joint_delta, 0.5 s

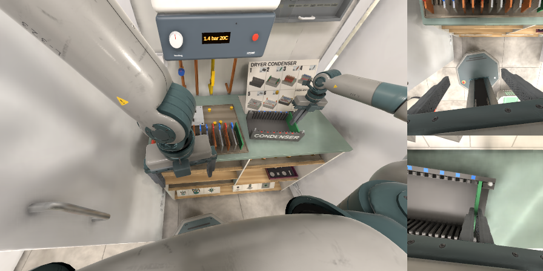R joints 75 78 -88 88 -93 78 -153, 521 -626 64, 0 0 -100, -28 -96 0, 6. L joints 147 -5 -122 142 -60 29 -69, 281 -3 233, 0 0 -100, 0 -100 0, 128. Torso joints 755. Camera 128 -21 632, 59 -13 -80, -22 -97 0

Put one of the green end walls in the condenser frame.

R490497498496498486500494
